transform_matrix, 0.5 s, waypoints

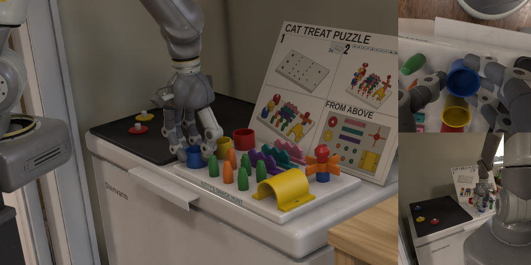R 348 -256 57, 0 0 -100, 24 97 0, 43, tips 0 -36 175, 30 7 178, 0 30 177, -30 10 178. Base. Camera -755 -1031 591, 77 53 -35, 54 -84 -9
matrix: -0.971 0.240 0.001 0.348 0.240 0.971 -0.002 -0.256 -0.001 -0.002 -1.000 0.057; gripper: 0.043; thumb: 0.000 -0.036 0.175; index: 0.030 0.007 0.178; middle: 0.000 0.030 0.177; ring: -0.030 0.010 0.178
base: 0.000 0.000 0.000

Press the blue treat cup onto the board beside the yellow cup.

matrix: -0.971 0.239 0.001 0.348 0.239 0.971 0.001 -0.256 0.000 0.001 -1.000 0.058; gripper: 0.047; thumb: 0.000 -0.039 0.175; index: 0.030 0.010 0.178; middle: 0.000 0.033 0.178; ring: -0.030 0.013 0.178
